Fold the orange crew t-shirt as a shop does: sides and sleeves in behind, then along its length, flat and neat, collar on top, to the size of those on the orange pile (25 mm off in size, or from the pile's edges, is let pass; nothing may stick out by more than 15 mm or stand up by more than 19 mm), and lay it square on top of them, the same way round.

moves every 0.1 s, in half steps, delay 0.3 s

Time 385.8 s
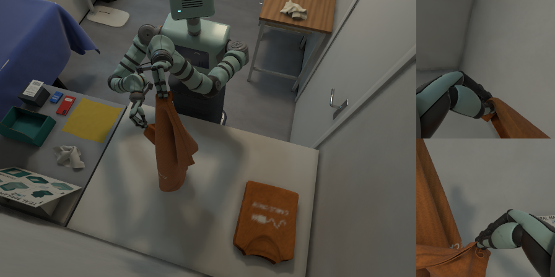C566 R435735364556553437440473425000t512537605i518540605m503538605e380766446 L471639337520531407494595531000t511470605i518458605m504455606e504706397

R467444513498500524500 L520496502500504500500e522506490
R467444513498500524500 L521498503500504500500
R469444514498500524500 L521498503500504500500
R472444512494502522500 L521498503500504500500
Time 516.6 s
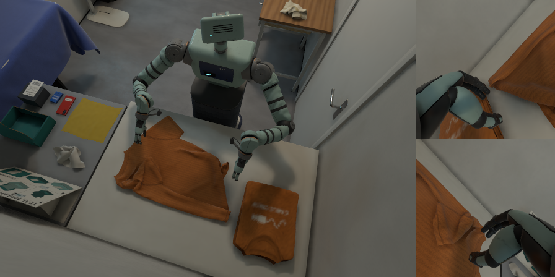C566 R416793376492597476471475408040t513513604i518566605m503566605e402794468 L537791330498600496530505595040t513487605i518434605m503434605e603780389

hold
hold
hold
R492502486t500505500i500495500m500495500 L498506511t500503500i500497500m500497500
R483506469497500501500t500511500i500489500m500489500 L495516518
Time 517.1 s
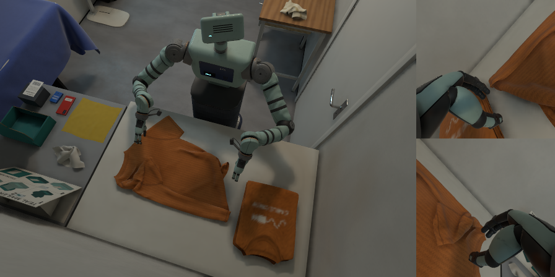C566 R416793376492597476471475408040t513513604i518566605m503566605e402794468 L537791329498600496530505595040t513487605i518434605m503434605e603780389

R478506462495500501500t500512500i500488500m500488500 L493520521503500499500i500498500
R479506460t500511500i500488500m500488500 L493518521
R480506463496500502500t500508500i500495500m500495500 L494518519
R479506465495500501500t500502500i500495500m500495500 L494520519
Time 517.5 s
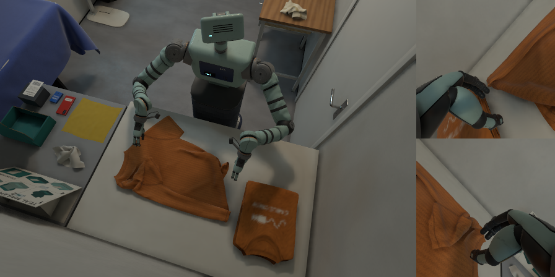C566 R413795371492597475471474408027t513520604i518559605m503559605e403794466 L537794331498600496530505595044t513489605i518432605m503432605e603782390

R480508463495500501500t500503500i500497500 L494520522503502499500
R478506462495500501500t500503499i500496499m500498499 L494518522
R478506462t500501500i500499500m500499500 L494518519
R480506463495500501500t500503499i500497499m500498499 L494520519
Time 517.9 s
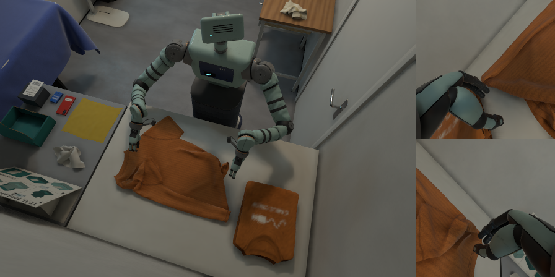C566 R408797362491596473471471409010t513528604i518551606m503550605e404793462 L535799336498600497530504595045t513490605i518432605m503432605e603784391

R480506463t501509497i499493498m500496499 L493520521
R480506463495500501500t500501500i500499500m500499500 L493518521503500499500
R479506465t499498501i500503501m500502501 L494518519
R477506464496502502500t499496502 L494520519
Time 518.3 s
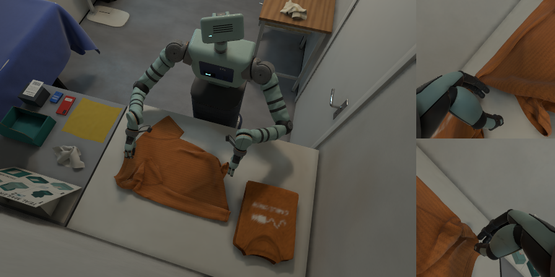C566 R403799353491595470472469409005t513530604i518547605m503548605e405792457 L533804340499600498531503595045t513490605i518432605m503432605e604787393

R478506462495502501500 L493520521
R480506463495500501500 L493518521501500498500
R480506463495500501500 L494518519
R480508463495500501500 L495520520502500501500
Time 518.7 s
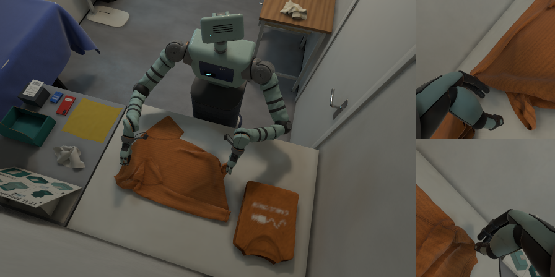C566 R398802345490594468471466410005t513530604i518548605m503549605e407790451 L532809344499600499531501595045t513490605i518432605m503432605e603790395

R483516469 L496518519502500501500
R488522477 L496516514
R489526480497500501500 L497516510
R488528481 L497516510
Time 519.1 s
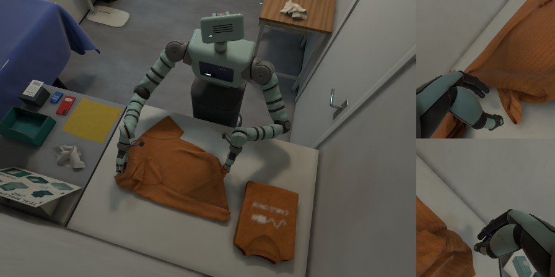C566 R394804337489593465472463411006t513530605i518549605m503549605e409787445 L530813347500600500530500595045t513490605i518432605m503432605e603793398

R489526480 L496516511
R489526480499500502500 L497516512
R489526480 L497518512
R489528482497500501500 L498516511
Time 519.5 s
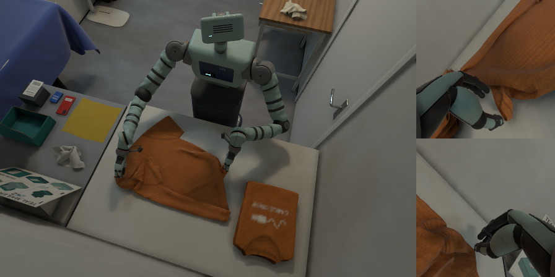C566 R391810331489593464472462412006t513530605i518549605m503549605e412785441 L529818350500600500531500595045t513490605i518432605m503432605e603795399

R494528490 L499516506
R498528496 L501516503
R501532498 L501516503
R502530501 L501514503
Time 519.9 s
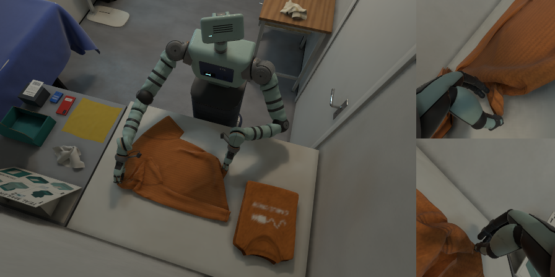C566 R388817326489592463472462412006t513530605i518549605m503549605e415782435 L529822352500600500531500595045t513490605i518432605m503431605e603797402

R501514503 L501508503
hold
R502496504
hold
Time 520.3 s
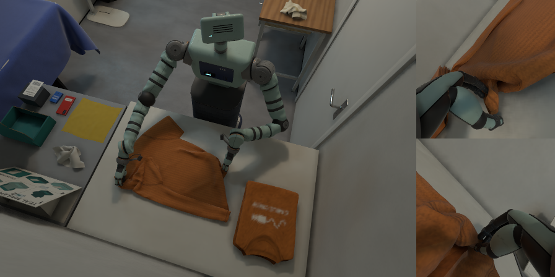C566 R387825325489592463473461412006t513530605i518549605m503549605e418782432 L529826352500600500531500595045t513490605i518432605m503431605e603799403

hold
L500500500
L500502500
L501502503
L501502503
L501502503
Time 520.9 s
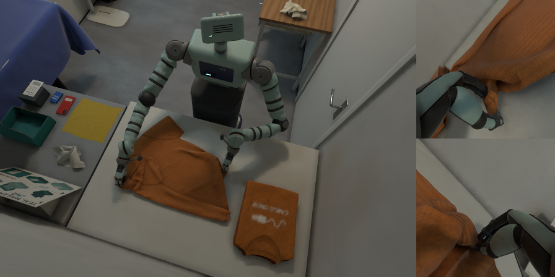C566 R387825325489592463472461412006t513530605i518549605m503549605e419781431 L528827352500600500531500595045t513490605i518432605m503431605e603799403

L501504503
L501504503
L501506503
hold
